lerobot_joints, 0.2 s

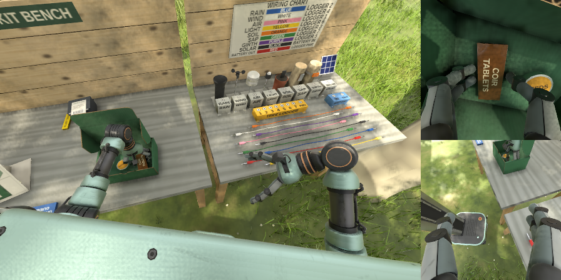R joints -4 16 130 69 -108 32, 337 -102 249, -6 74 -67, 100 8 -1, 126, tips 0 -74 146, 12 74 146, -12 73 147. L joints 6 25 85 25 -91 -61, 450 394 20, 0 -1 -100, -51 86 -1, 53, tips 0 36 145, 12 -34 146, -12 -34 146. Torso joints 812. Base. Head 7 56. Camera 123 9 761, 55 7 -83, 12 -99 0
{"right_j1.pos": -3.9, "right_j2.pos": 15.6, "right_j3.pos": 130.4, "right_j4.pos": 69.4, "right_j5.pos": -107.8, "right_j6.pos": 31.5, "right_grip.pos": 100, "right_thumb_x.pos": 0.0, "right_thumb_y.pos": -74.2, "right_thumb_z.pos": 145.7, "right_index_x.pos": 11.5, "right_index_y.pos": 73.5, "right_index_z.pos": 146.5, "right_middle_x.pos": -11.5, "right_middle_y.pos": 73.0, "right_middle_z.pos": 146.6, "left_j1.pos": 6.3, "left_j2.pos": 24.5, "left_j3.pos": 84.6, "left_j4.pos": 24.8, "left_j5.pos": -91.1, "left_j6.pos": -61.4, "left_grip.pos": 42, "left_thumb_x.pos": 0.0, "left_thumb_y.pos": 35.6, "left_thumb_z.pos": 145.2, "left_index_x.pos": 11.5, "left_index_y.pos": -34.3, "left_index_z.pos": 146.4, "left_middle_x.pos": -11.5, "left_middle_y.pos": -34.3, "left_middle_z.pos": 146.3, "t1.pos": 811.7, "forward.pos": 0.0, "left.pos": 0.0, "turn_left.pos": 0.0, "pan.pos": 6.9, "tilt.pos": 56.2}

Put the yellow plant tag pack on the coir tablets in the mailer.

{"right_j1.pos": -3.9, "right_j2.pos": 15.6, "right_j3.pos": 130.4, "right_j4.pos": 69.4, "right_j5.pos": -107.8, "right_j6.pos": 31.5, "right_grip.pos": 100, "right_thumb_x.pos": 0.0, "right_thumb_y.pos": -74.2, "right_thumb_z.pos": 145.4, "right_index_x.pos": 11.5, "right_index_y.pos": 73.9, "right_index_z.pos": 146.3, "right_middle_x.pos": -11.5, "right_middle_y.pos": 72.9, "right_middle_z.pos": 146.6, "left_j1.pos": 6.3, "left_j2.pos": 24.6, "left_j3.pos": 84.8, "left_j4.pos": 24.8, "left_j5.pos": -91.3, "left_j6.pos": -61.3, "left_grip.pos": 42, "left_thumb_x.pos": 0.0, "left_thumb_y.pos": 36.0, "left_thumb_z.pos": 145.2, "left_index_x.pos": 11.5, "left_index_y.pos": -34.2, "left_index_z.pos": 146.4, "left_middle_x.pos": -11.5, "left_middle_y.pos": -34.4, "left_middle_z.pos": 146.4, "t1.pos": 811.7, "forward.pos": 0.1, "left.pos": 0.1, "turn_left.pos": 0.0, "pan.pos": 6.8, "tilt.pos": 56.2}
